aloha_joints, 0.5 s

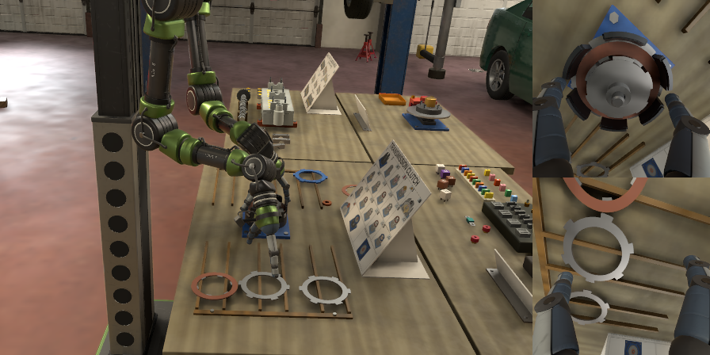R joints 29 -16 106 -29 -61 -132, 343 -422 891, 0 0 -100, -35 94 0, 126, tips 0 -78 144, 12 88 140, -12 104 128. L joints -60 9 81 -41 -93 -89, 361 -121 903, 0 2 -100, 84 54 1, 126, tips 0 72 145, 12 -81 144, -12 -104 128. Torso joints 781. Base. Camera 293 -1649 1650, 3 92 -40, 100 -1 5
[-1.051, 0.164, 1.420, -0.711, -1.623, -1.551, 1.00, 0.000, 0.072, 0.145, 0.012, -0.081, 0.144, -0.012, -0.104, 0.128, 0.510, -0.286, 1.858, -0.504, -1.059, -2.302, 1.00, 0.000, -0.078, 0.144, 0.012, 0.088, 0.140, -0.012, 0.104, 0.128, 0.781, 0.000, 0.000, 0.000]

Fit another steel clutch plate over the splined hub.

[-0.881, 0.144, 1.653, -0.720, -1.724, -1.759, 1.00, 0.000, 0.072, 0.146, 0.012, -0.081, 0.144, -0.012, -0.104, 0.128, 0.634, -0.192, 1.738, -0.450, -0.985, -2.408, 1.00, 0.000, -0.078, 0.144, 0.012, 0.088, 0.139, -0.012, 0.104, 0.128, 0.781, 0.000, 0.000, 0.000]
